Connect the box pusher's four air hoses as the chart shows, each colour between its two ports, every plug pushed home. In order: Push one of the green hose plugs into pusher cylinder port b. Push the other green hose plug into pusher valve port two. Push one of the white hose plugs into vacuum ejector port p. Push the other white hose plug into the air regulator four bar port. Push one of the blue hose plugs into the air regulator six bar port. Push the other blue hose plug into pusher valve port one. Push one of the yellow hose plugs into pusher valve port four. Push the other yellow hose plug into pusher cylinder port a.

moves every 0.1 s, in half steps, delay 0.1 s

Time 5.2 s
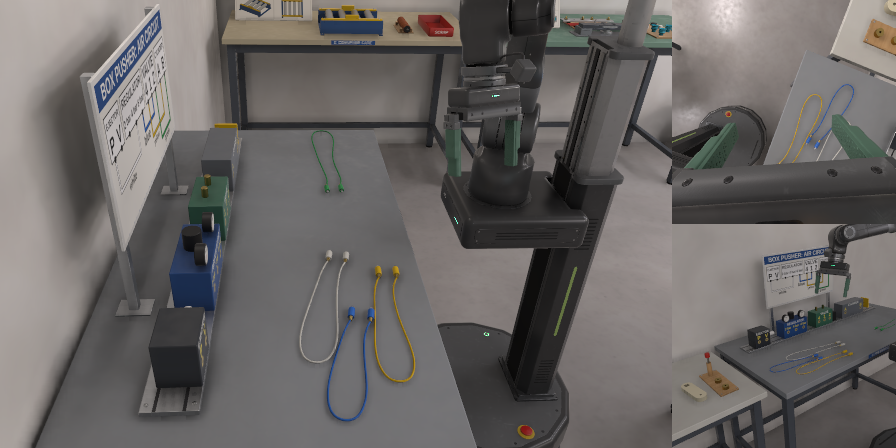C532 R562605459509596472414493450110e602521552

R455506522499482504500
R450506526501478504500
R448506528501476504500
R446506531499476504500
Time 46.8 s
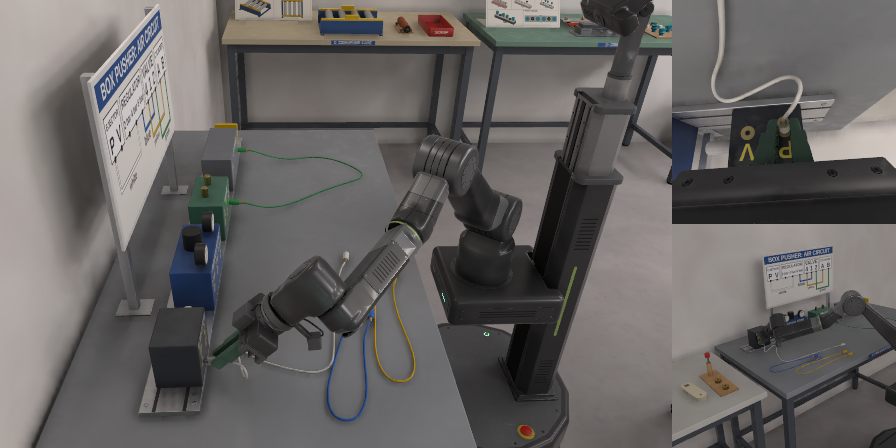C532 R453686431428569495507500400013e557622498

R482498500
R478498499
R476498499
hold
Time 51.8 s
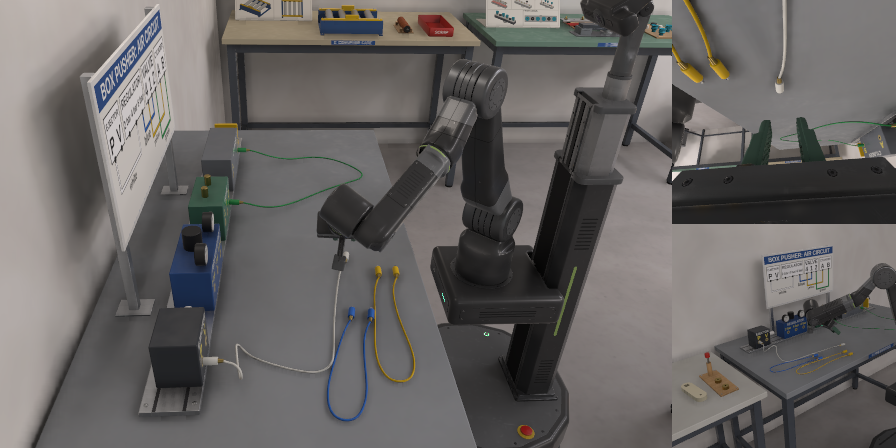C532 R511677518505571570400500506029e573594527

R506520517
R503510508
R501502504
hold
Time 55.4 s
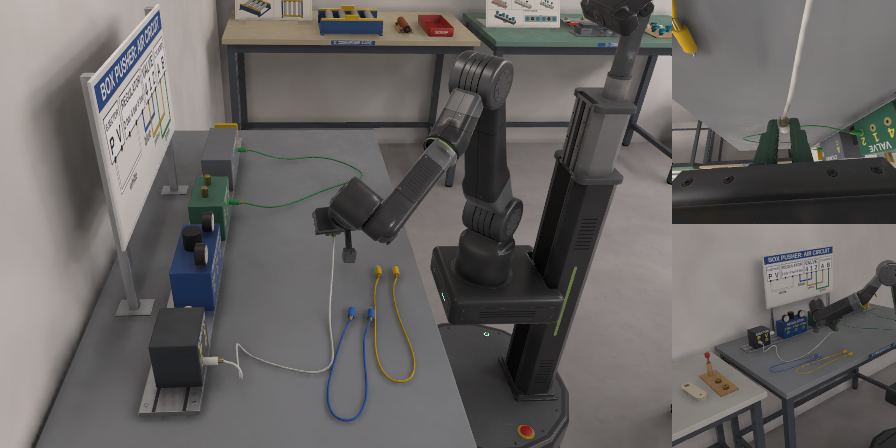C532 R503675521482571568404501473013e576591532

R472492484500464500500
R472494482500464500500
R472498482500464502500
R472500482500462502500
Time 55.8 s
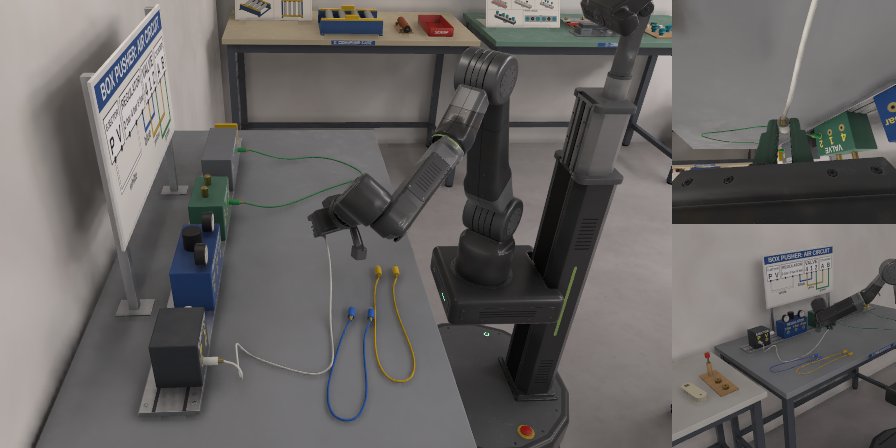C532 R496674517463571560415500447013e579589534

R470500482498462500500
R470500482498464500500
R470502482500464500500
R470506482500462500500
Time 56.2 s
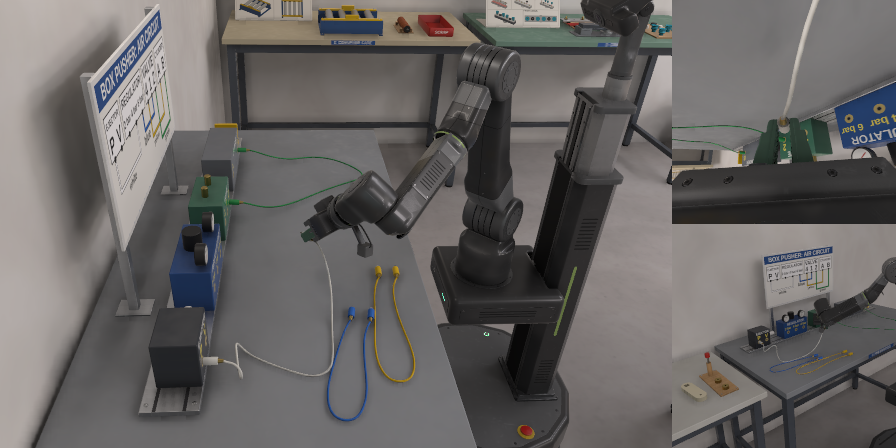C532 R490674513448571547433500426013e580588537

R470506480500462502500
R470508480500464502500
R468508480498464500500
R466510480498464500500
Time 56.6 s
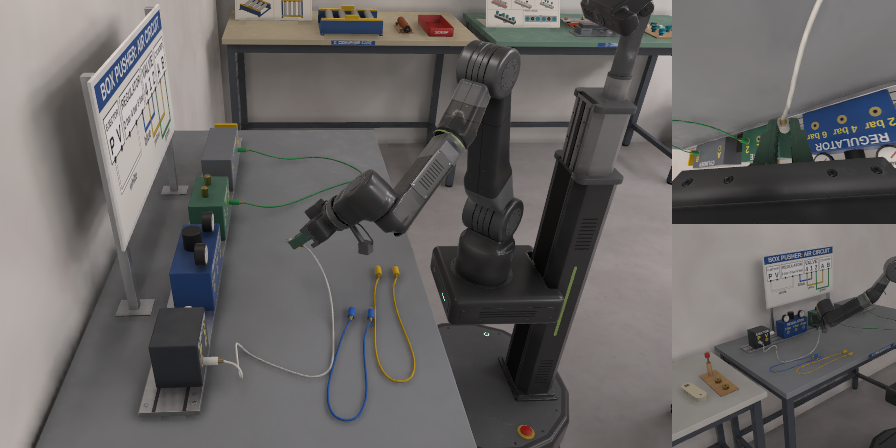C532 R483676508437571531456500410013e580587539

R462512479500464500500
R458516479500462500500
R452518478500462502500
R444522479500466502500
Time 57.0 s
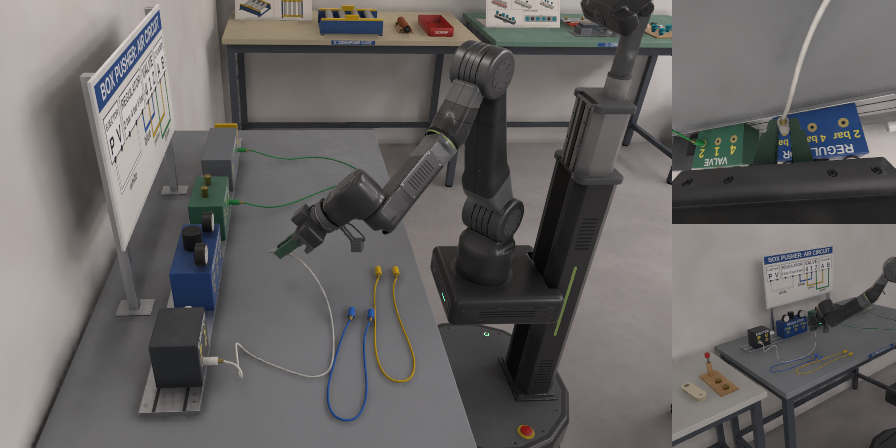C532 R474679503431571512483500401013e577588540

R438524480498472500500
R440522484498480500500
R447516491500488500500
R460510495
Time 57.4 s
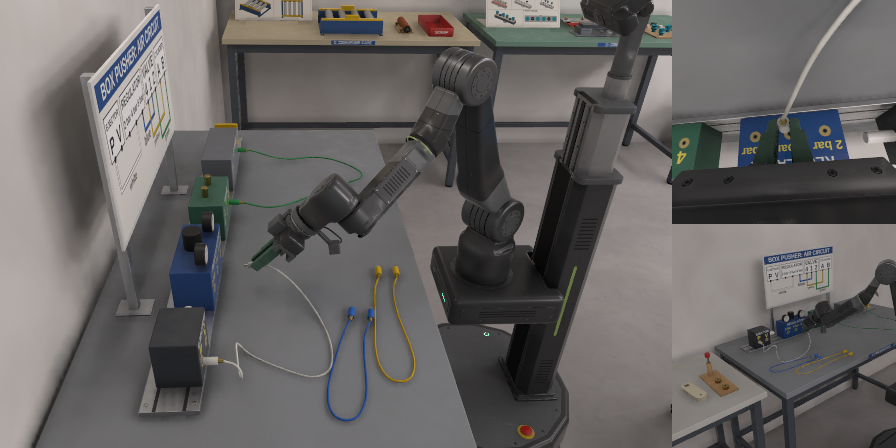C532 R461684499430571497504500400013e568592538

R474506499
R490502501
R498498502
hold
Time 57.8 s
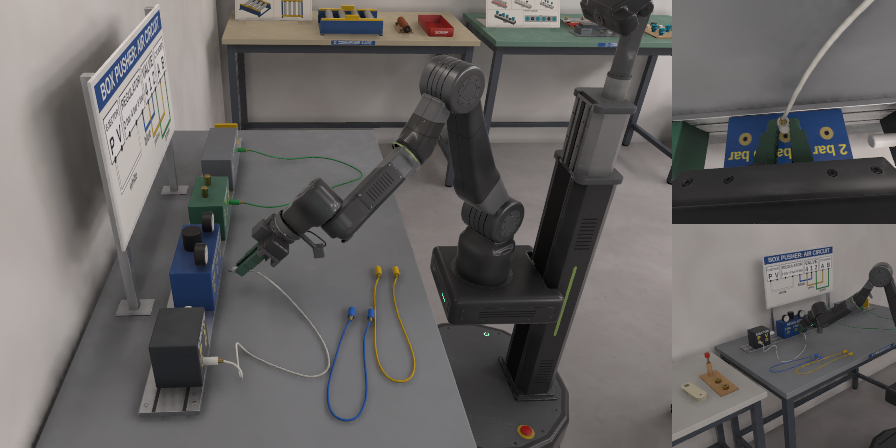C532 R454686498430571496506500400013e563595536

hold
R494496501
R484494500
R480496501
R482496502
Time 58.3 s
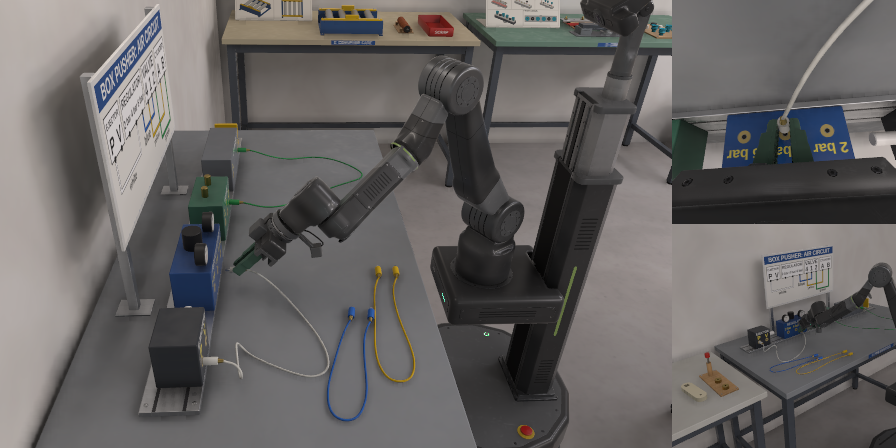C532 R452686498430571496506500400013e562595535

R484498500
R484496500498498502500
R484498500
R482498500
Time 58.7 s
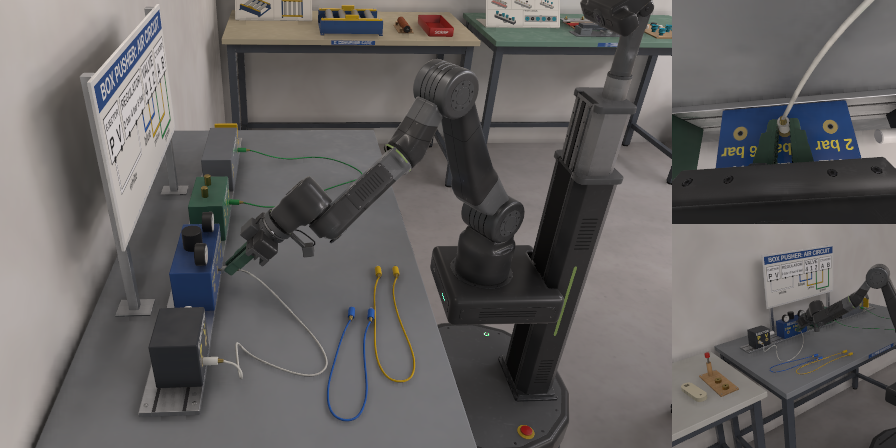C532 R449686498430571495507500400013e559597535

R478498499
R476498499
R480498499
hold
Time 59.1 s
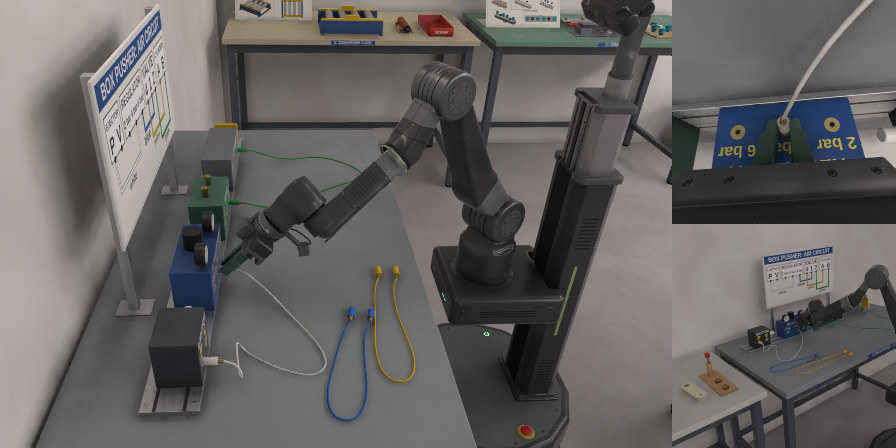C532 R447686497431572495507500400013e558598534

hold
R494498499
R502498500
R504498501
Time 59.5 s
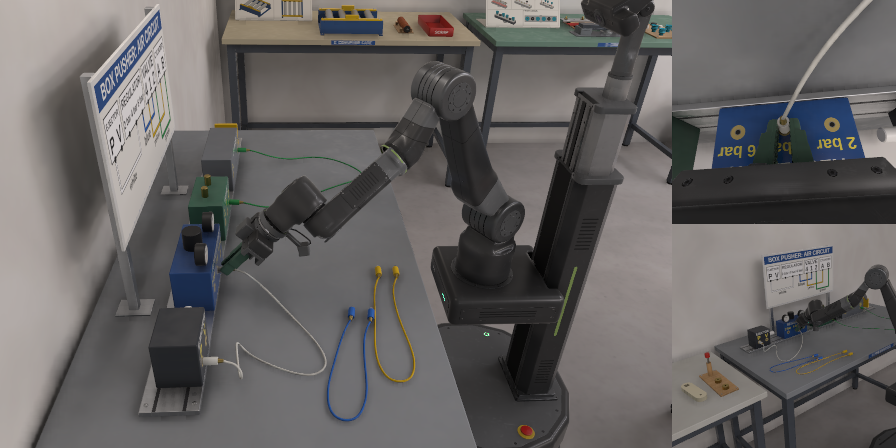C532 R447686497431572495507500400013e558598534

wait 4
R504496501
hold
hold
R506496499500500500516
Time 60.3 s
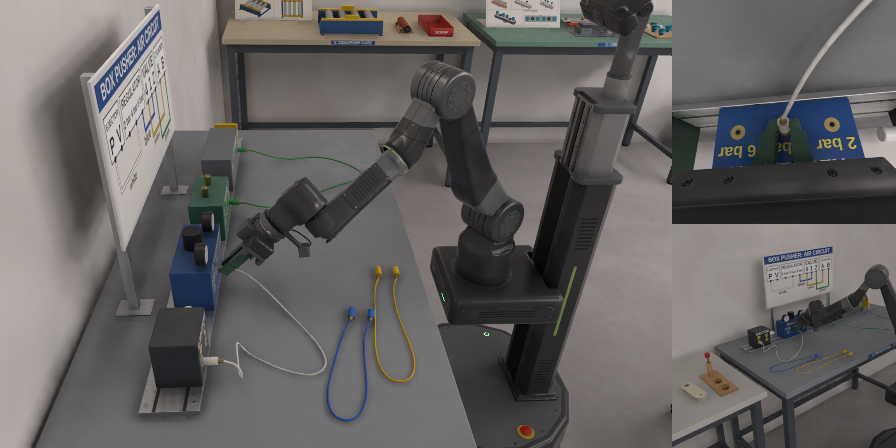C532 R447686497430571495507499400013e558597535

hold
hold
R504498501
R506494503
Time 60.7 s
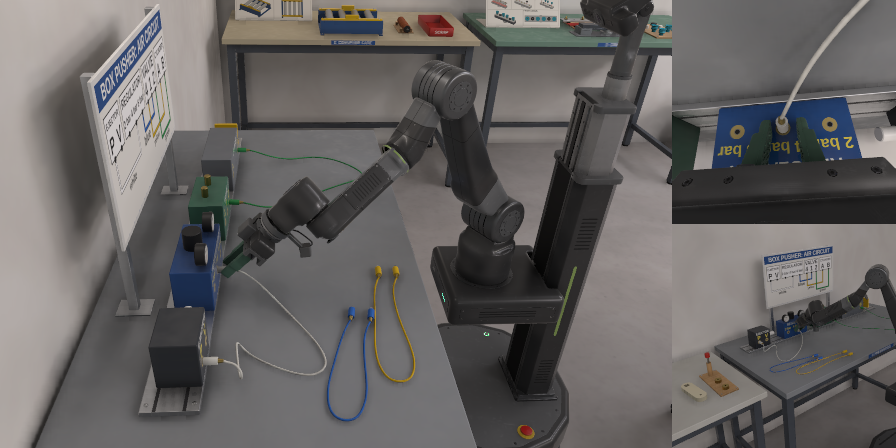C532 R447685497430571495507500400029e559597534

R512482504
R528464502500502500500
R542452499500506500500
R557444495500514500500
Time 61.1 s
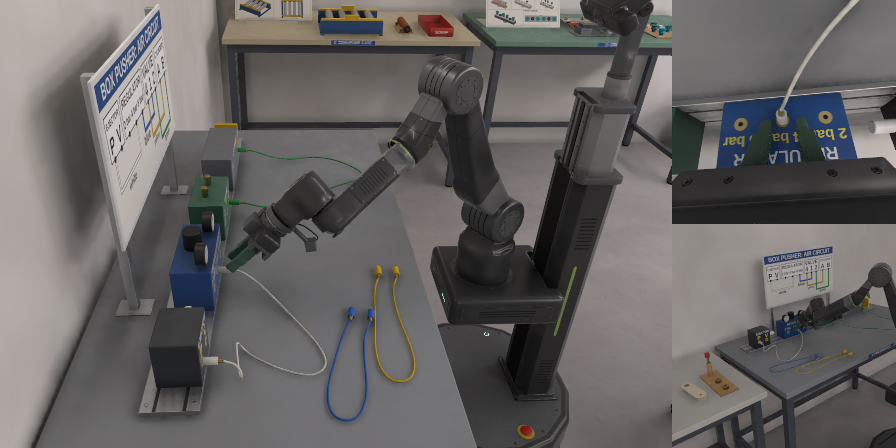C532 R451680497430571496506500400029e562595536

R568444487500524498500
R573452481500532498500
R567466480500536498500
R561478480500536498500
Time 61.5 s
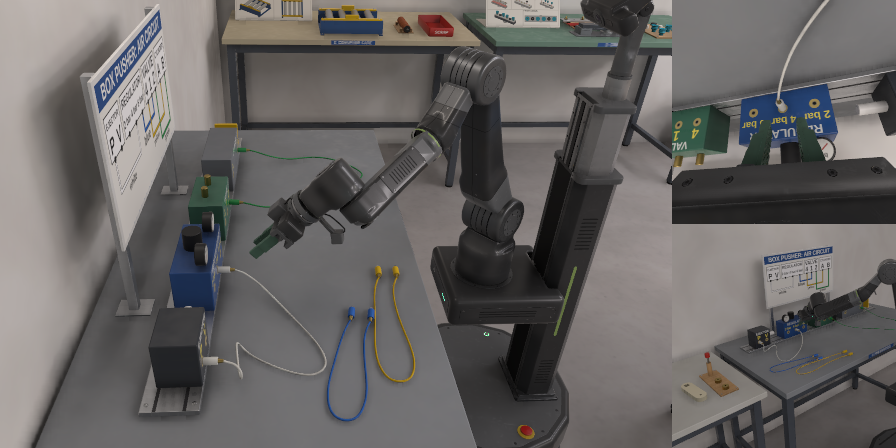C532 R466670494431572509487500401029e573590537

R557486477498538498500
R553490477498538498500
R551494478500538498500
R551496478500538498500
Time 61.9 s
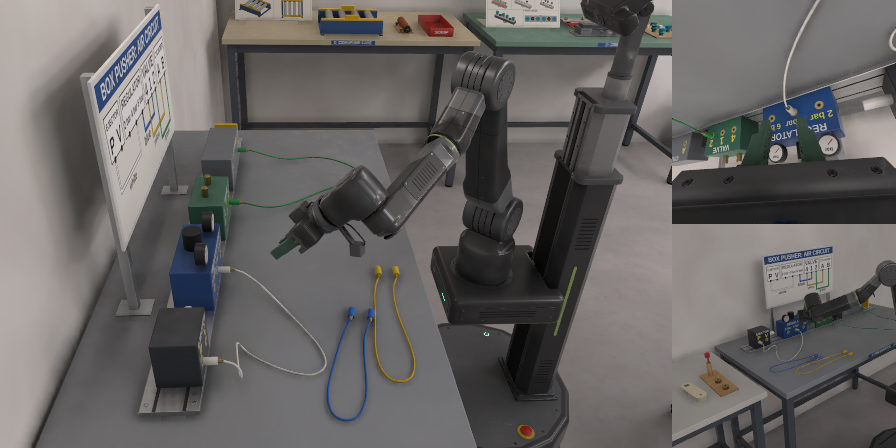C532 R478667488437573527459499409029e577591531

R549498478498536498500
R549500478498536498500
R549500478498538498500
R547502478498538498500
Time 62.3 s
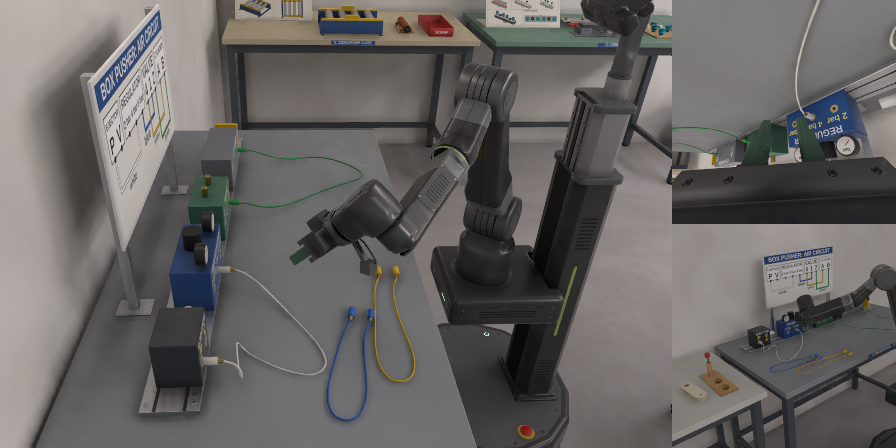C532 R489666483448574543436499424029e577594523

R547504478498538498500
R549508478498536498500
R549510478498536498500
R549510478498538498500
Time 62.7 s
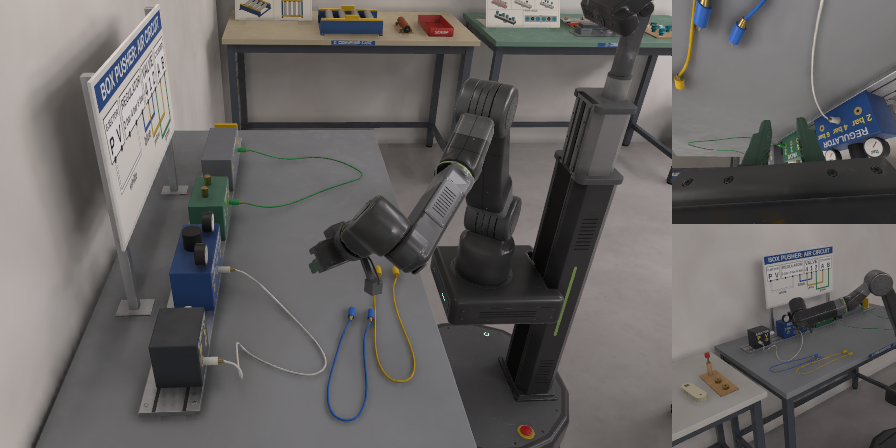C532 R499668477463575555417499445029e576599515

R547514478498538498500
R547520478498536498500
R545524482498534500500
R538530489500528500500
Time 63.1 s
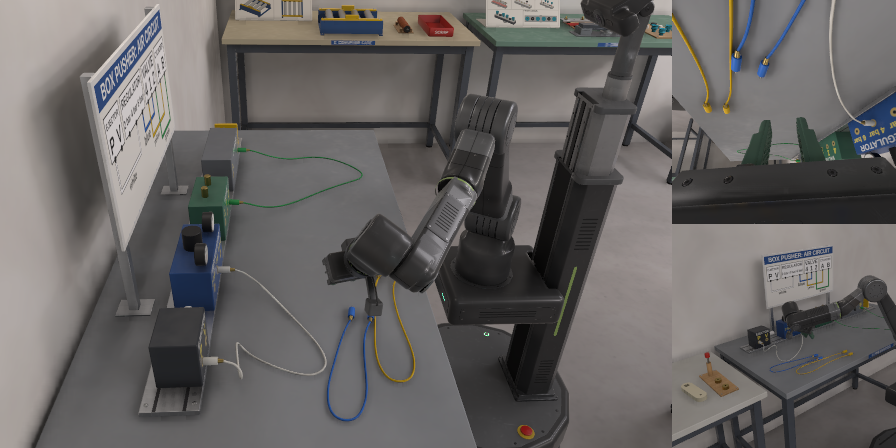C532 R510672472480576562405500470029e575604507

R531536496500522500500
R520536501498514500500
R509528507498508500500
R503518508
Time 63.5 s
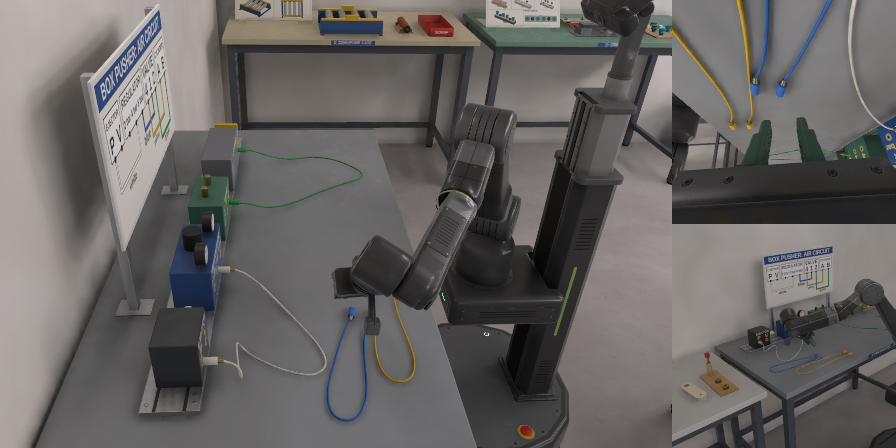C532 R515679471489576564401499484029e574607504

hold
hold
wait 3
R499498504
hold
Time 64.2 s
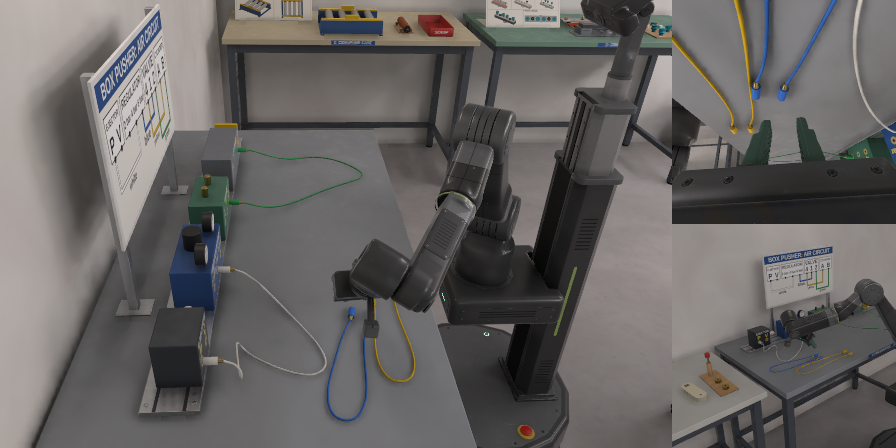C532 R515681472490576564401499485029e574607504

R500498502
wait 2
R499502508500504498500
R498506514500508498500
R497518520500512500500
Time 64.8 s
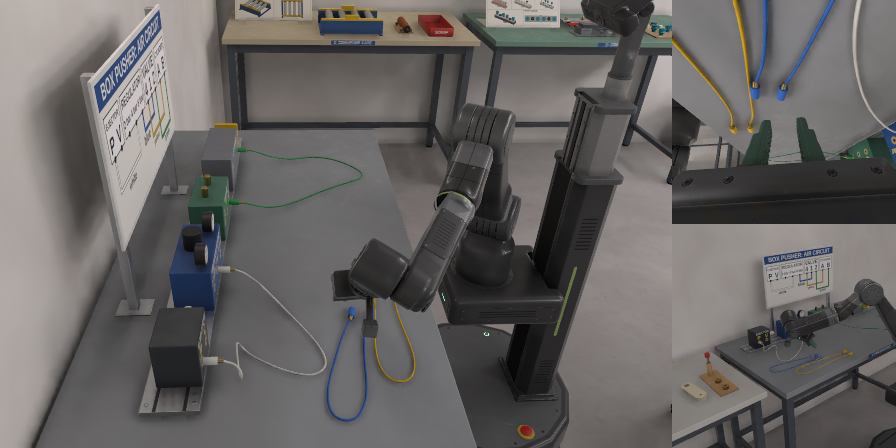C532 R515681472491576564401500486029e573607504

R499530522500514500500
R498540518500512500500
R499544510
R501540506500502500500
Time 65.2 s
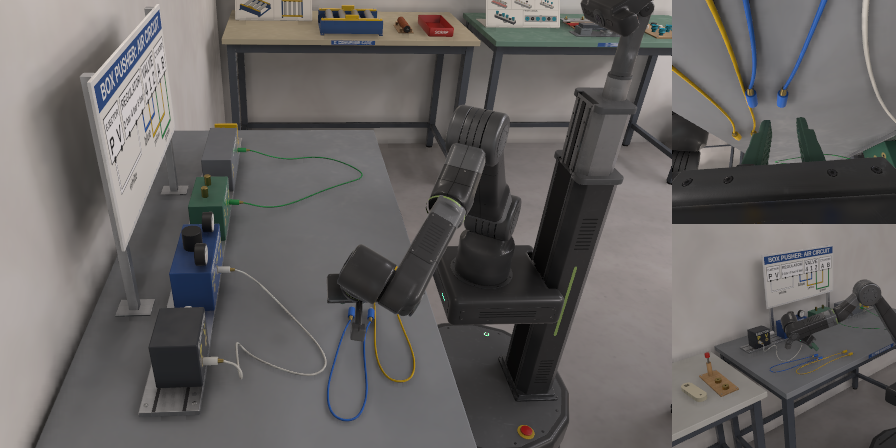C532 R514688476497576565400500495029e571609503

R501532504
R500522502
R502514502
R502506502
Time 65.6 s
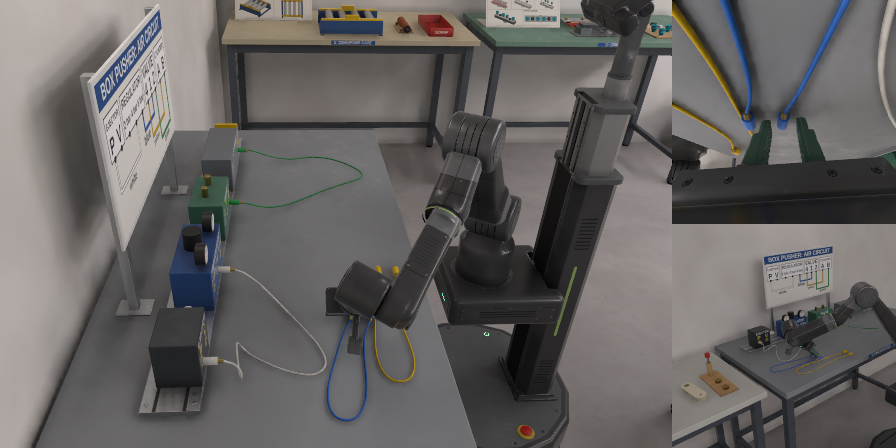C532 R514695477498576565400500496029e569611502

hold
R500498500498500500471
hold
R502498502
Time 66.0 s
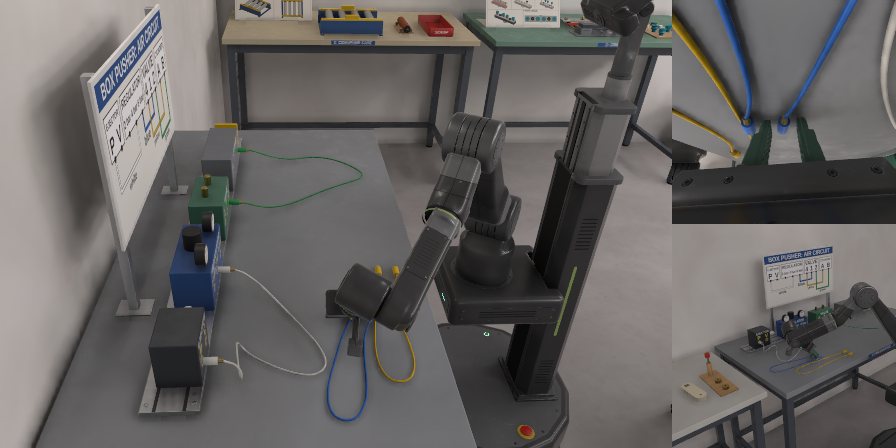C532 R514696476498576565400500496029e569611501

hold
hold
hold
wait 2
R502484502500500502500
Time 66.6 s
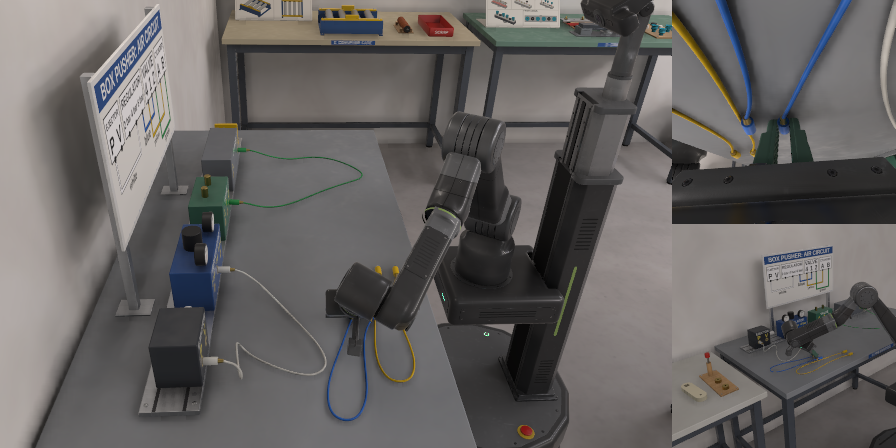C532 R514696477498577564400501496012e569611502

R499468504
R495446507500494500500
R488432513500488500500
R479432524500478500500
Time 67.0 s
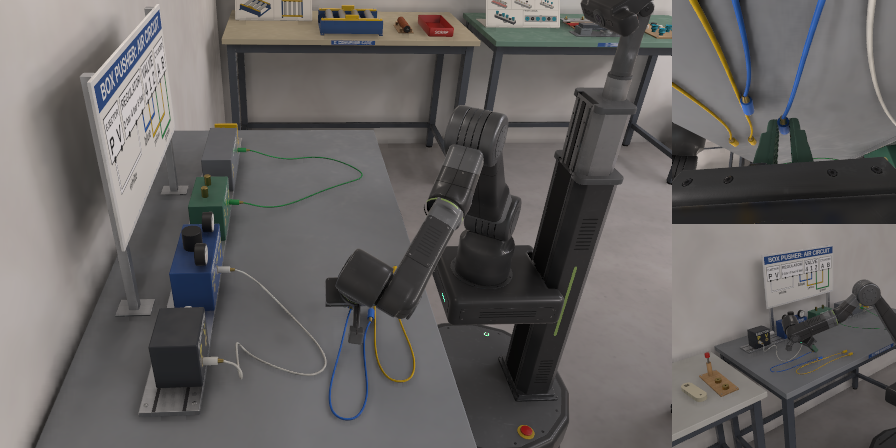C532 R513688477495577564400500493012e570608504

R470442532502470500500
R467456534502464500500
R467470534500462502500
R467480534500462502500
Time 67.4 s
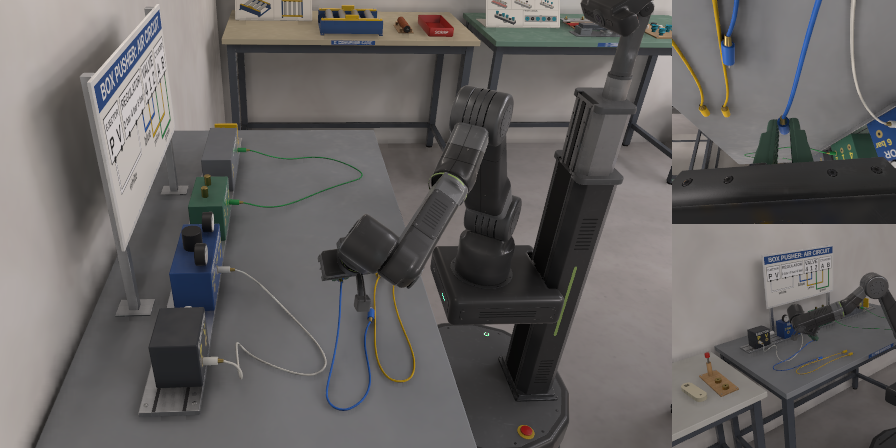C532 R506677484481576562405500470012e573601512

R466486532500464500500
R466490532500464500500
R468492532500462500500
R468494530500462500500
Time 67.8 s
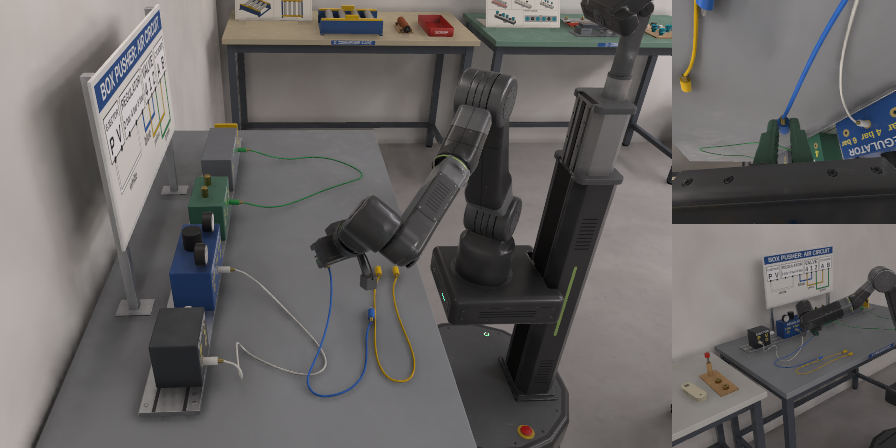C532 R499674491464576554417500444012e576596520

R468498530500464500500
R466500530500464502500
R466502528498462502500
R466504528498462500500
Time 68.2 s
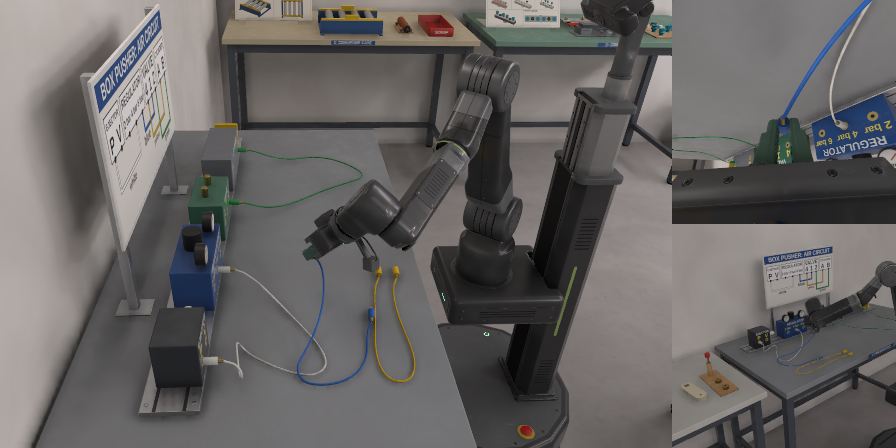C532 R491674497450576542436500423012e579591529

R466504530500464500500
R464506530500464500500
R464508528500464500500
R462510529500462500500
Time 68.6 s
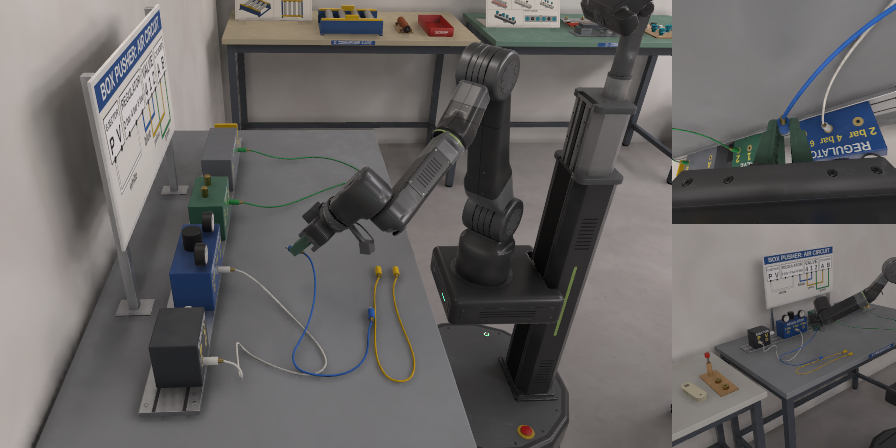C532 R483676503441577526460500409012e580588537

R458512529500462500500
R452514528500464502500
R448518528500464502500
R440524525500468500500
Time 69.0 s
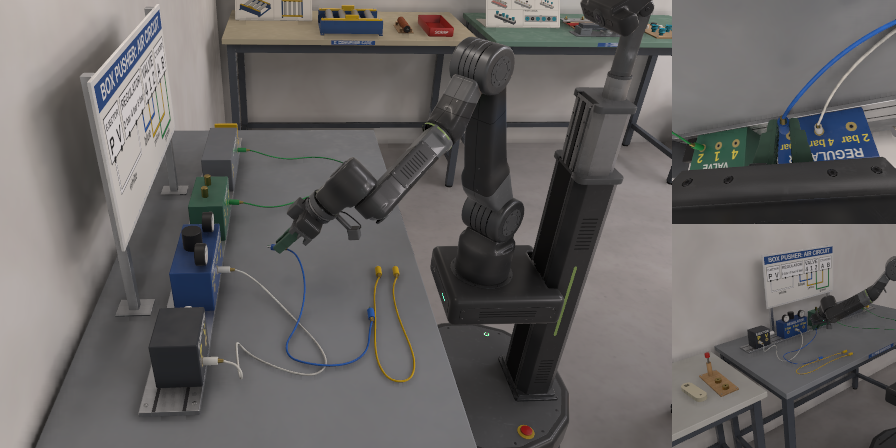C532 R473679509436576509487501401012e578587543

R433524522498472500500
R436522514500480500500
R445516507500490502500
R462512501500496500500
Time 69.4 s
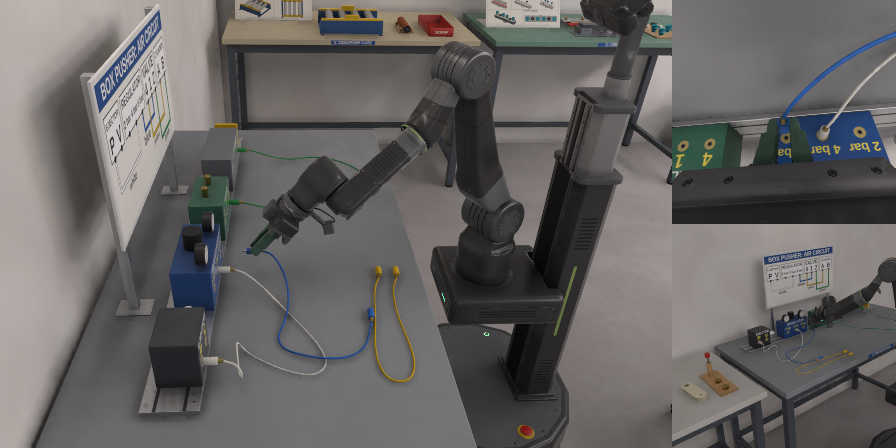C532 R459684513436577497505500400012e569590544

R476506501
R488500500
R498498502500500502500
hold
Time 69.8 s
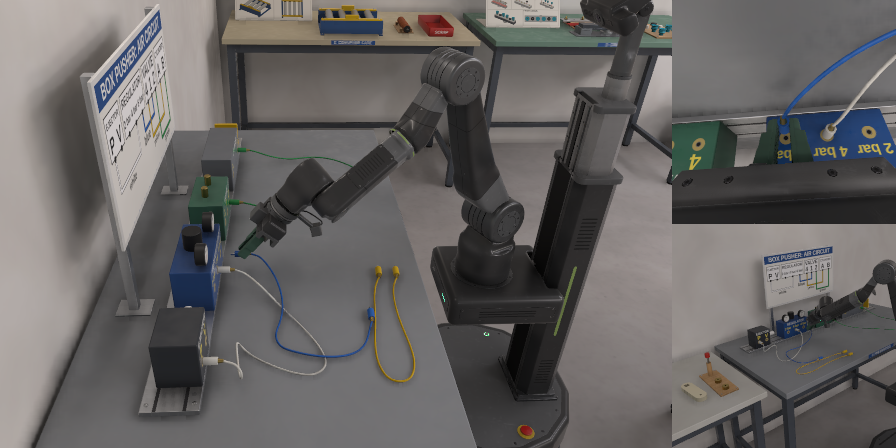C532 R454686513436577496507500400012e564592542

hold
hold
R492498499
R482496498
R480496499
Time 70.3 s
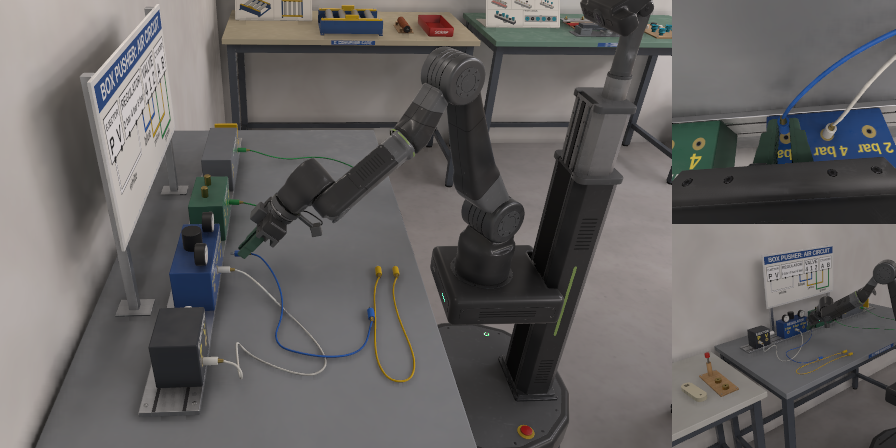C532 R453686513435576496507500400012e563593542

R482496500
R484498500
R484498500
R484498502
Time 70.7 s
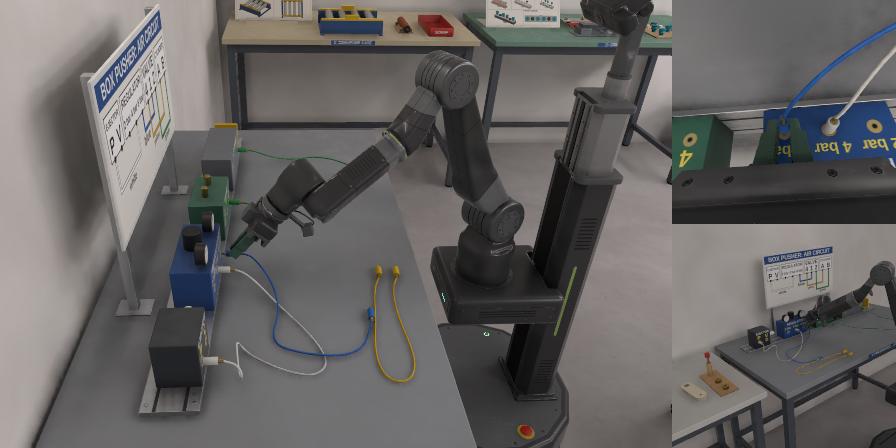C532 R449686512436576496507500400012e561594541

R482498500
R480498499
R476498499
hold
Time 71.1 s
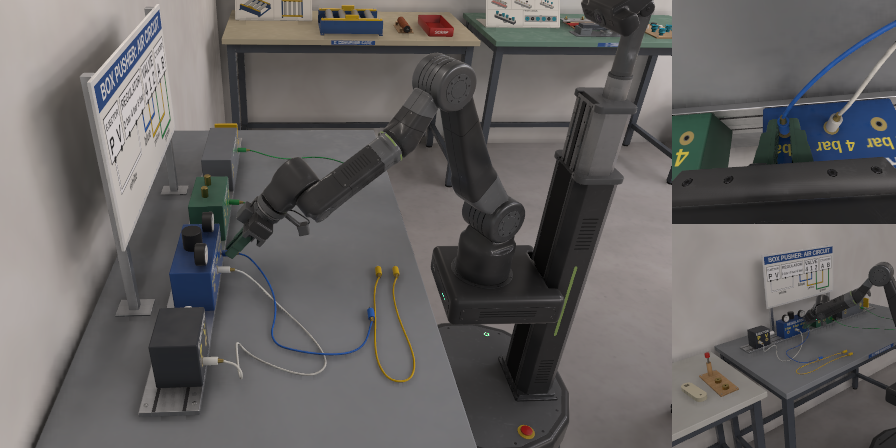C532 R447686512437577496506501400012e559595540

hold
R496498499
R502498500
R504498501
